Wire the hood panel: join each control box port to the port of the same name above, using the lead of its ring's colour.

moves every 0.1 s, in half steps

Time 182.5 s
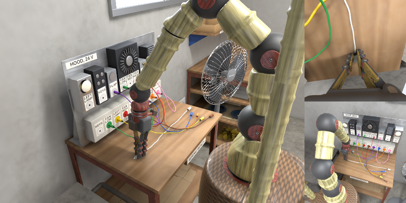C528 R476664444492599491573500432013e539512423

hold
hold
hold
hold
hold
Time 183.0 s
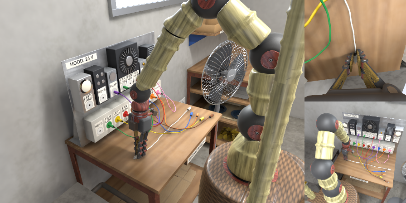C528 R476664444492599491573500432011e539512423

R503482501
R504460498
R504428489
R503408477
R503396463501502497500
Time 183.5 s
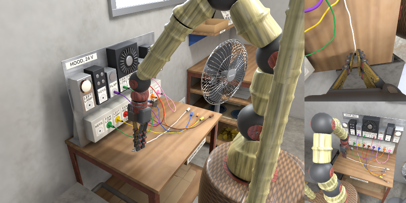C528 R476649441491599492573501432011e548506418

R502394455502504495500
R501392453504506494500
R501392453504506494500
R503394453502508495500
R503394453501508493500
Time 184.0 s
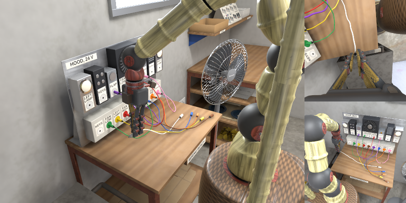C528 R476622429495600497569501428011e565499408

R506392454503508492500
R508390455503508492500
R516390458504508494500
R524392461504506494500
R528392465504506494500
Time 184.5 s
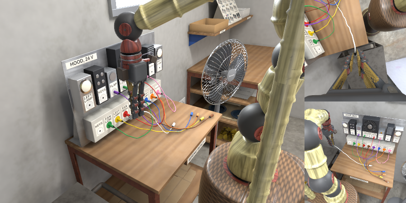C528 R480594418500600501564501423011e578495404

R529394467503508492500
R528402470503508492500
R525410473503506492500
R523420477502506495500
R522428479502506495500
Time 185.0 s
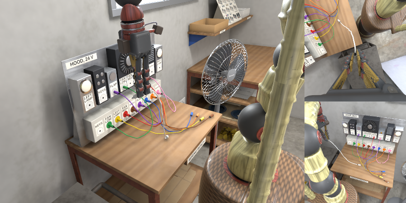C528 R486571411505600504559501419011e586494403

R521436484
R515444489501506497500
R507456497501508497500
R499470507501512497500
R482492528498518501500
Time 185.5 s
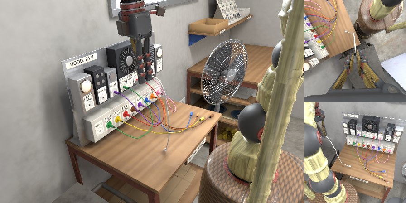C528 R488560410507600505553500415011e587494403

R464514547497526503500
R451536566498530505500
R443548574499532507500
R440554577498534510500
R440554577500536511500
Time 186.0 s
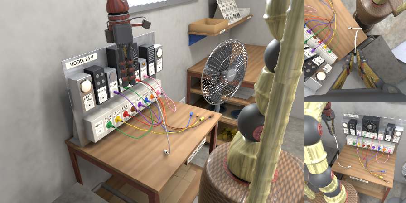C528 R473572428503600500527499404011e574494405

R440554577500536511500
R440554577500534511500
R442558576500534511500
R445562573503536512500
R454572560503536512500
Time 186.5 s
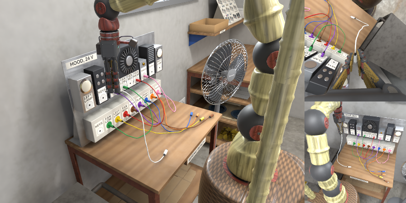C528 R457588447495600500496499400011e558497411

R469584542502536510500
R482596523504536509500
R491608510504536509500
R495612504505536511500
R495612504505534511500
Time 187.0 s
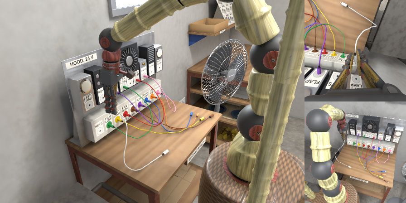C528 R452615452488599505464500407011e550501415

R494610505504534509500
R488610508504532509500
R482606514503528507500
R475594518503522507500
R472570521
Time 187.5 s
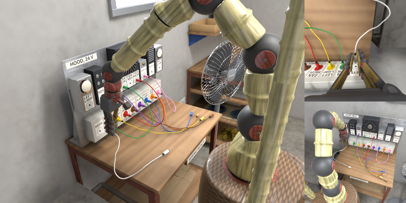C528 R446642456485598511442500418011e537509419

R472544521502504504500
R479520516
R485506511
R492500508
R494498507
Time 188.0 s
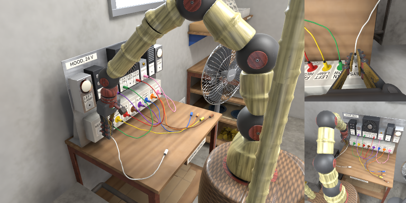C528 R441647460484598511442500419011e530513423

R495498504
hold
hold
hold
hold
hold
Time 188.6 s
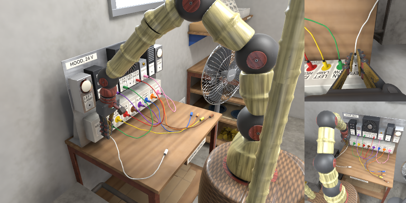C528 R441647460484598511442500419011e529513423

R500496504
R494496507
R492496508
R492496508
R492496508
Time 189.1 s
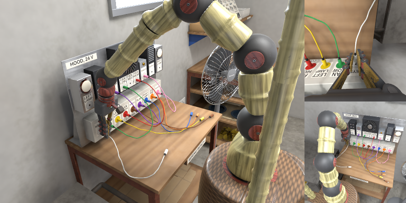C528 R439647462484598511442500419011e527514424

R494496507
R494494507
R492490508503500501500
R487488510503500503500
R484486514504500505500
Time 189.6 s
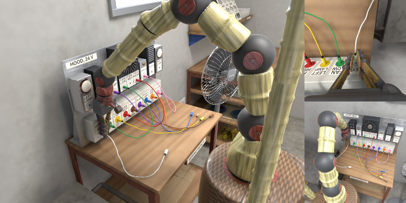C528 R437647462485598511442500418011e526515424

R483486516505500506500
R480486518506500508500
R484486514
R484486514503502507500
hold
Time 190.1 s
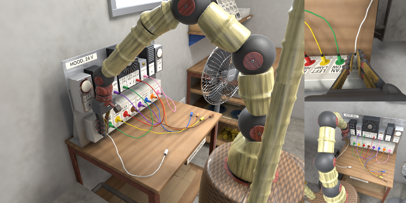C528 R436646463484598512442500418011e525516425

hold
R496492506
R504496500505500506510
R505496498504500505508
hold
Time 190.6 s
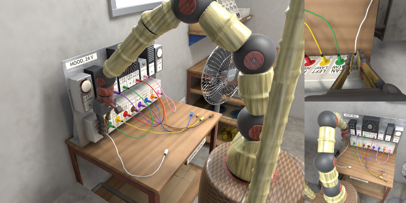C528 R436647463482597513442500418011e527515424

hold
hold
hold
hold
R507488497
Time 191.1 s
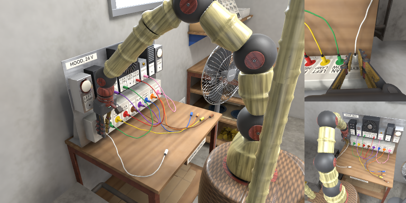C528 R437646463481597514442500418019e527514424

R515476493
R526458484
R537446475500502500500
R542438471498508501500
R537434475497516499500
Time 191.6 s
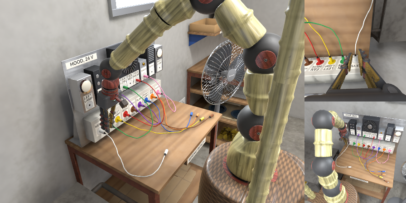C528 R444635457481597514439500421019e537508419

R524420485497526497500
R515406493498532495500
R518400496496534495500
R529406496496536495500
R550426493497536497500
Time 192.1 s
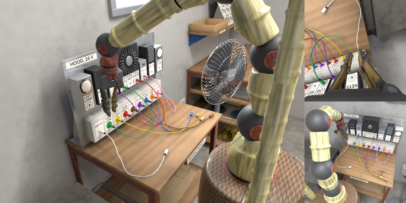C528 R450612455488598516419500441019e548502414

R567452492497536497500
R585482490497536497500
R598508489496538495500
R604528487494538496500
R605536486495538498500
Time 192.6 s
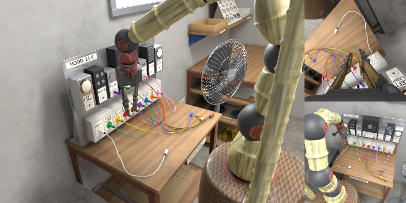C528 R473613452495599515404500471019e564498409

R605538486495538498500
R605536486495536498500
R593534487497532497500
R579528491497526499500
R554518493497516499500
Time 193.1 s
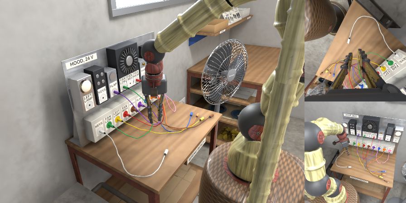C528 R497622449499599512400499499019e577498404

R535510495499508498500
R516504497
R506500499
hold
hold
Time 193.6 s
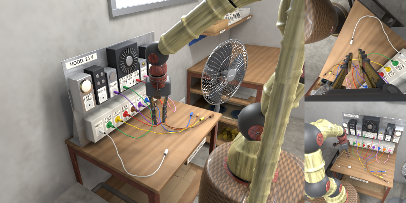C528 R499623448500599512400500501019e579498403

hold
hold
hold
R503496503
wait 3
R506506499500504500500
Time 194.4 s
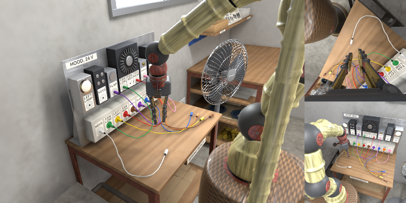C528 R499623449500599512400500501019e579498403

R509516500500510500500
R515534500500516500500
R519548503500524500500
R522558501500528500500
R522560501501528502500
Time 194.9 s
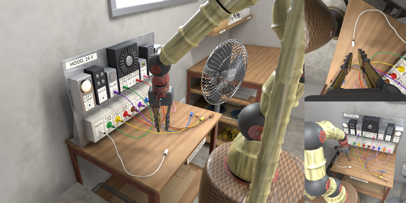C528 R503635449503599512402501519019e575499406

R522554501501524502500
R521546502500520500500
R514532502500512500500
R509520500
R504506500501502502500
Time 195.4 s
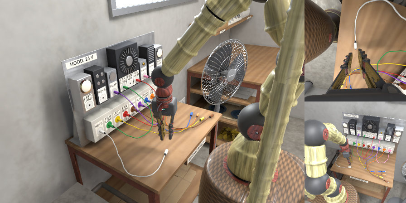C528 R506645449504599511405500531019e569501409

hold
hold
hold
R500510496
R498524490
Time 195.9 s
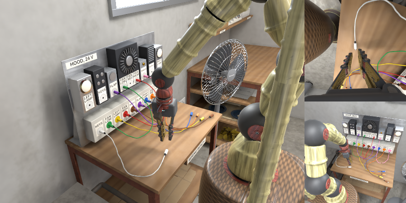C528 R506647449504599512405500532019e568502409

R497542484
R494550481
R495548483
R496538486
R501528493
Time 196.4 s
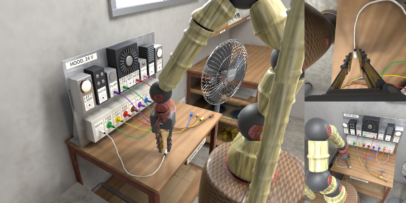C528 R504658444504599512405500532019e559505412

R503522497
R504518498498500501500
R503516497
R502514499
R502510499
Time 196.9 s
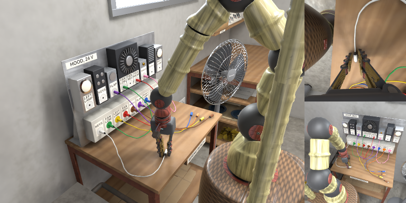C528 R504663444504599511405500532019e555507414

hold
hold
R502502499500500500481
hold
hold
